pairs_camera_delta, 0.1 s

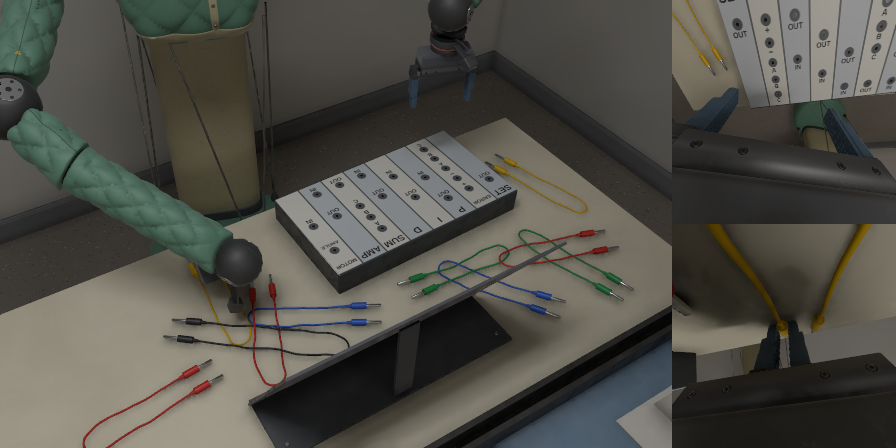R -257 84 1525, -37 6 92, -86 36 -37, 12. L 224 -271 1550, 0 72 70, -98 15 -15, 110. Camera 1938, 0 -72 -70

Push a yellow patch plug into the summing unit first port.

R: position x=-1 y=-2 z=-1 grip=-12 | L: position x=+0 y=+0 z=+0 rotation rx=+0.0 ry=+0.0 rz=+0.1
